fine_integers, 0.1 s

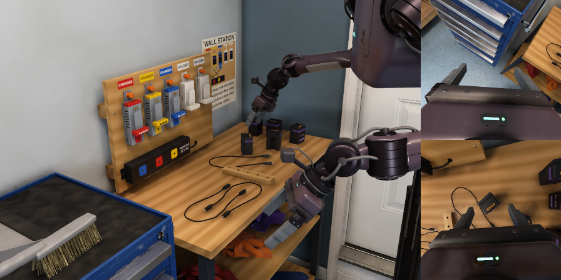R 398 -577 137, 44 -10 -89, -49 -86 -15, 78. L 365 307 222, 65 -1 -76, 1 -100 1, 110. Base. Camera 406 1062 719, 10 -92 -37, -100 -9 -3
39797,-57703,13723,-29138,8350,-7315,7835,36499,30697,22218,29395,145,10787,11000,0,0,0

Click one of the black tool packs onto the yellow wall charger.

39397,-57716,12889,-29421,6156,-8351,7835,36488,30731,22261,29397,154,10778,11000,6,6,3
